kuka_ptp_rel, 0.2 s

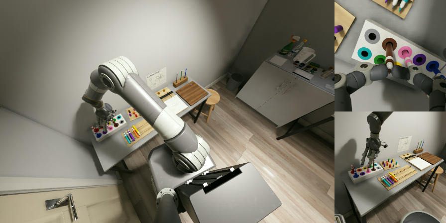R joints -27 51 13 86 -26 48 -97, 570 375 912, 2 4 -100, -63 77 2, 3, tips 0 -15 158, 30 96 175, 0 12 160, -30 95 176. Torso joints 849. Base. Camera 4 129 1703, 48 -21 -85, -40 -92 0

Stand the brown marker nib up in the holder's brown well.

PTP_REL {A1 -0.16, A2 1.67, A3 -0.19, A4 -0.47, A5 -0.02, A6 -1.37, A7 0.64}
GRIP(0.0)
